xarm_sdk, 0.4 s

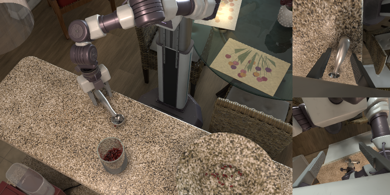R 242 -57 368, -7 18 -98, 5 98 18, 104. L 561 -3 13, 11 20 -97, -89 46 0, 56. Camera 1022 496 1058, -44 -28 -85, -47 88 -5
right.set_servo_cartesian([241.8, -57.1, 367.8, 169.6, -4.6, 178.0])
right.set_gripper_position(850)
left.set_servo_cartesian([561.0, -2.5, 13.4, -179.9, 13.3, -117.4])
left.set_gripper_position(457)

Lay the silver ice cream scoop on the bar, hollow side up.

right.set_servo_cartesian([241.6, -57.9, 367.9, 169.7, -4.6, 178.0])
left.set_servo_cartesian([560.4, -3.4, 81.9, -179.9, 13.3, -117.4])
left.set_gripper_position(575)
